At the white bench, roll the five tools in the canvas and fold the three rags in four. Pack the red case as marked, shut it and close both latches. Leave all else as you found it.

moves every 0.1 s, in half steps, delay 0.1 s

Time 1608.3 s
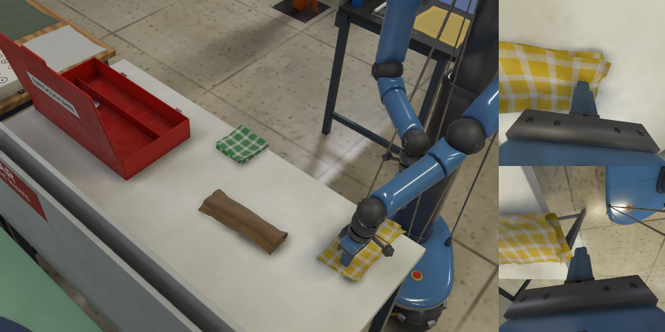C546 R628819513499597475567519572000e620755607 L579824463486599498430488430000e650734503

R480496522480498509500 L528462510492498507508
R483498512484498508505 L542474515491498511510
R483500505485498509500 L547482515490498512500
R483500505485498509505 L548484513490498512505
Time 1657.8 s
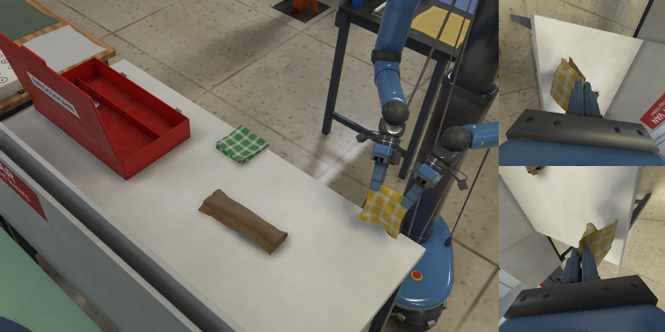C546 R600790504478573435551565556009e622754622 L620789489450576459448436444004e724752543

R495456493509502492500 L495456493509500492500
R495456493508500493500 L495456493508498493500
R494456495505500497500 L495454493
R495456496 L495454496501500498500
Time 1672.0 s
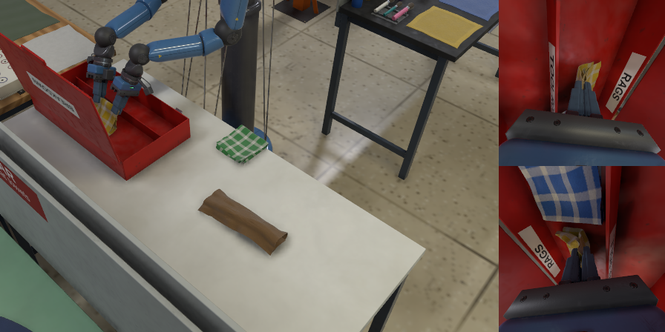C546 R370812624486582444557553563008e417755725 L389810608457584468443447437004e488754656

R510502510 L510502510
R506502505 L506502505
hold
hold
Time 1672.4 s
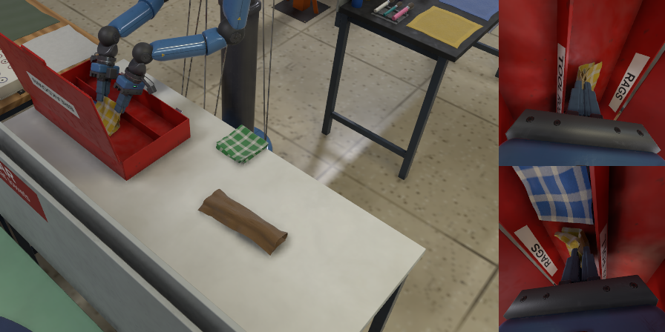C546 R372812626486582444557553563008e419755728 L391811610457584468443447437004e491755657

hold
R496504499501500498500 L498504499501500498500
R495510496504500495500 L495508496504500495500
R494514495505500494500 L492514494506500492500
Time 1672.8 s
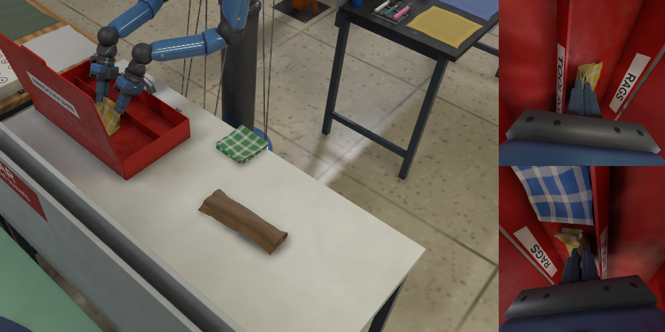C546 R372813625487582445558552563008e419755727 L391811610458585469443448437004e490755657

R491516493508500493500 L492518491509502492500
R492518491509500492500 L492518491509502492500
R492518491509500492500 L492516491509500492500
R492518494509500492500 L493516492509500492500
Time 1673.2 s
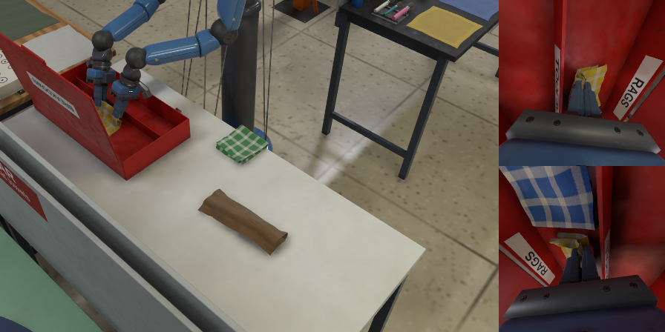C546 R370817624492586450561545566008e415754722 L389815608463589474439456434004e484754654

R492516494509500492500 L493516492509500492500
R494516495509500492500 L494516495507500491500
R495516496509500492500 L494514495507500491500
R497514495508500493500 L497512495508500493500
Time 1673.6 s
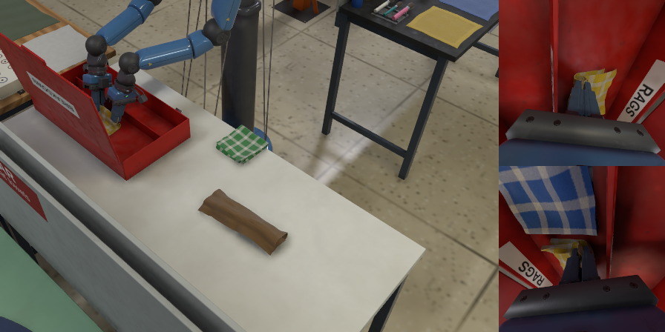C546 R368821622497590456563536569008e411752716 L387819606469593480437464432004e478752651

R498510496505500497500 L498510496505500497500
R498504499
L500500500501500498500
R500500500500500500500
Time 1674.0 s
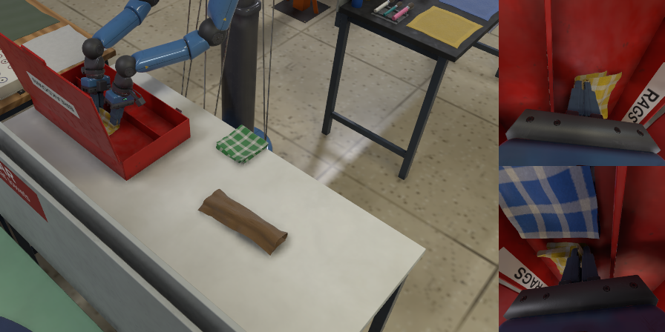C546 R368822622500591459564532570008e409751712 L386821605471594483436468430004e475751649

R500500500
R500500500501500498500 L502502501501500498500
R505502507509500492500 L506504505509500492500
R513506513517500485500 L511504512517498485500
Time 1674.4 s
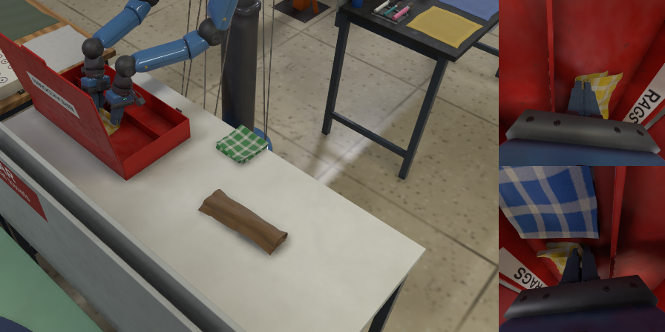C546 R368822622501592460564530570008e409751712 L387821606473595485435470430004e474750648

R516506515519500482500 L513502513518498484500
R513504516519500482500 L514502514518500484500
R508504512 L508500509512500489500
R503502505505500497500
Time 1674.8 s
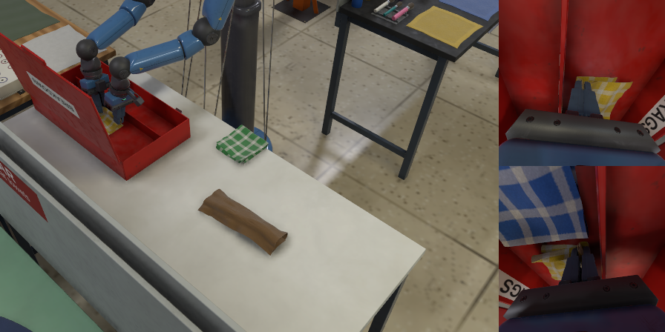C546 R371823625512595472567513573008e406749707 L389822609484599497433487427004e470748646

hold
hold
R500502500
R498500499499500502500
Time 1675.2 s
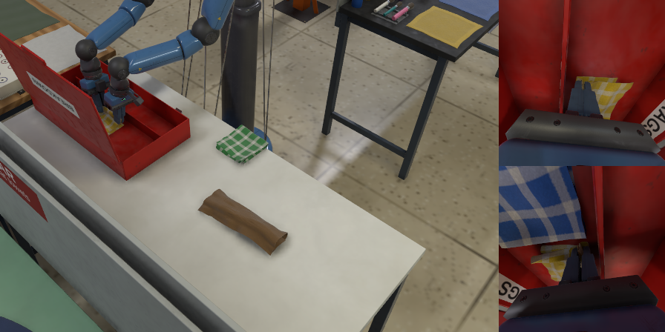C546 R371823625513595473567511573008e405749707 L390822609485599498433488427004e469748645

R495494496496500505500 L498494496498500503500
R493488492494500511500 L493484492492500507500
R492478491492500517500 L492476488488500511500
R490470487488502518500 L492472488486500514500
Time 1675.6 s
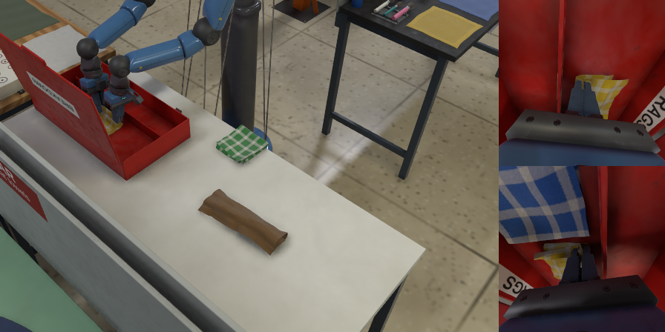C546 R370821624508595470566517573008e406749708 L388819608481598494434482427004e470749646

R488470486487502520500 L490470487483500515500
R486472486487500520500 L487470487483500515500
R485472483485500516500 L484472485483500515500
R484472482483500515500 L484476482483500515500
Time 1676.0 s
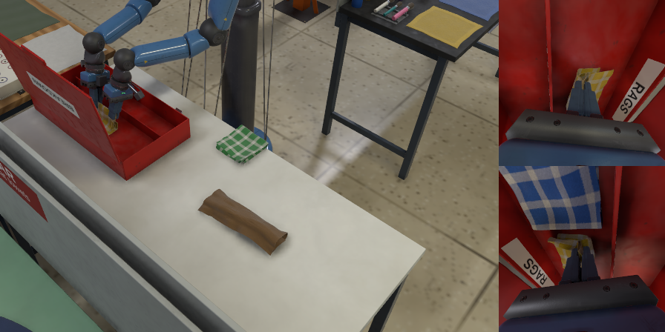C546 R367815621494592461563534570008e410751712 L386813605470594482437466430004e475751649

R484474482483500515500 L484476482483500515500
R484474482483500515500 L484474485483500515500
R484472482485500516500 L485474483482500516500
R485472483482500516500 L485474483482500516500
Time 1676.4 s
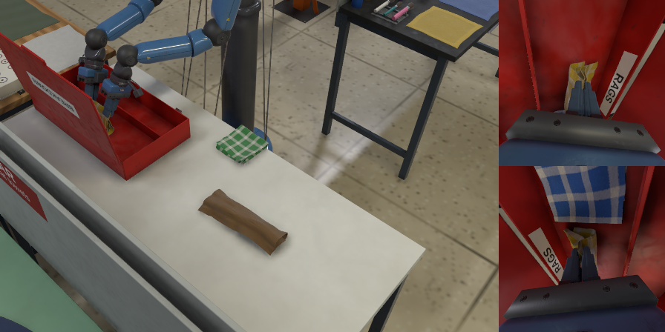C546 R364809617484585450558549565008e412752715 L382807601460587470441451436004e478752651

R484476482481500518500 L485478483481500518500
R482480483479500519500 L485482483479500519500
R484484482477500520500 L485486483478500521500
R485486483477500520500 L487488484478500521500
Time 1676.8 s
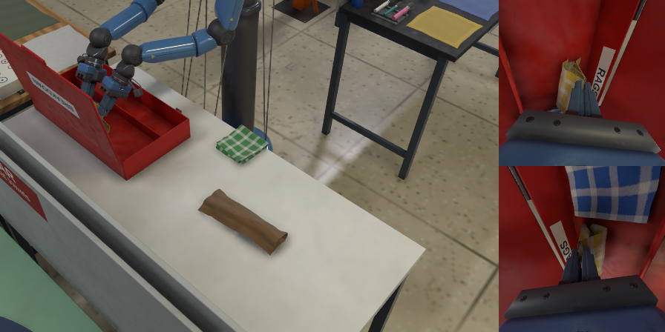C546 R360804613473573438550566556009e414753719 L379803597449575458449434444004e482753653

R490496490482502516500 L492498491482500516500
R497506498487502513500 L497506498486500512500
R503516505491500508500 L503516505491500508500
R508522509 L510524510496500505500
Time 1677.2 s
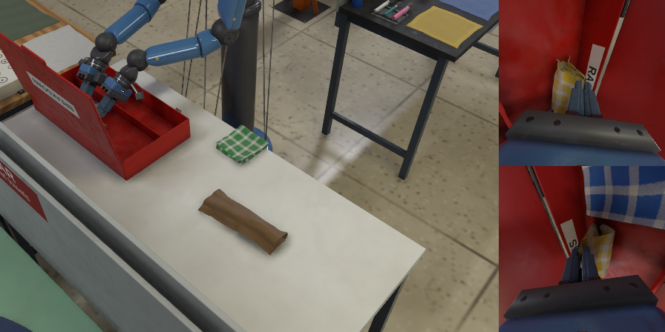C546 R358804611465561429542578547009e416754722 L377803595441563450457422454004e485754654

R511526512498500503500 L511526512498500503500
R511528512 L510526510
R510524510500500500500 L510526510
R508522509501500498500 L510524510
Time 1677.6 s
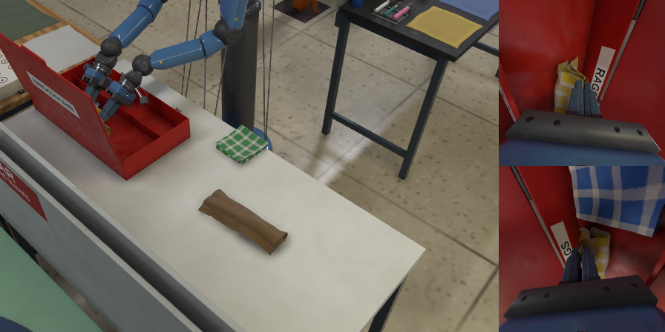C546 R361810613464559428540579545009e417754724 L380809598440561449459421455004e487754656

R507520508 L507518508501500498500
R505516507501500498500 L505514507
R503508505
hold
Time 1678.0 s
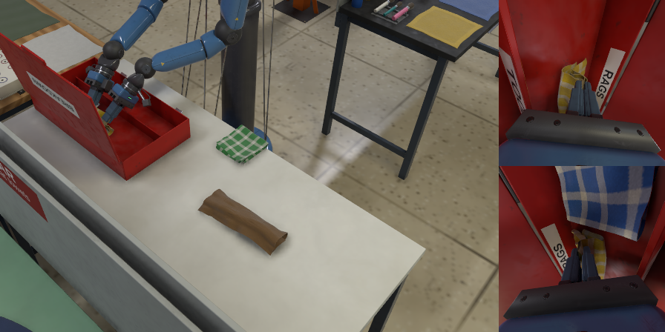C546 R362814615464560429541579546009e418755725 L381813599440562449458422454004e488754656

hold
hold
R497490498502500497500 L498492496502500497500
R497480495505500494500 L497482495507500495500
R497474495509500492500 L495472493509500492500
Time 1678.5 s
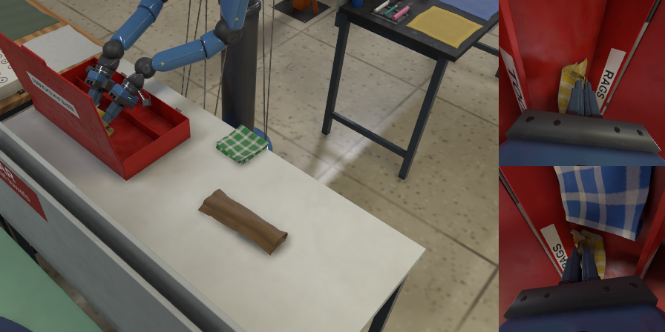C546 R362813615465561429542578547009e418755725 L381812599441563450457422454004e488754656

R495468493510500490500 L495468493510500490500
R493464492512500489500 L495466493510500490500
R493466492512500489500 L494466495510500490500
R492468491510500490500 L490466490510500490500
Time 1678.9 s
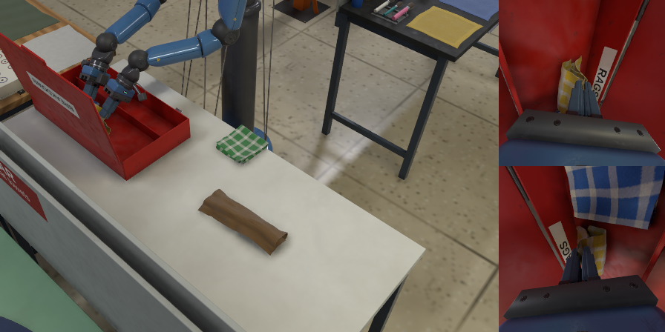C546 R361806613470569434548571552009e416754722 L380806598445570455452429448004e485754654

R489468488509500492500 L490468487510500490500
R489470488510500490500 L487468487510500490500
R487470487510500490500 L489468488510500490500
R488470486510500490500 L490468487510500490500
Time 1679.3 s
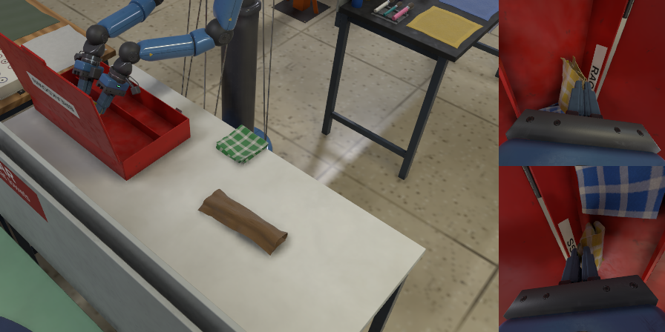C546 R359799611475576440552563558009e412753716 L377798595450577461447437443004e479752651

R490470487510500490500 L488470486510500490500
R485478483509500492500 L484478482509500492500
R479488478508500493500 L481488479508500493500
R476494476507500495500 L479494475508500493500
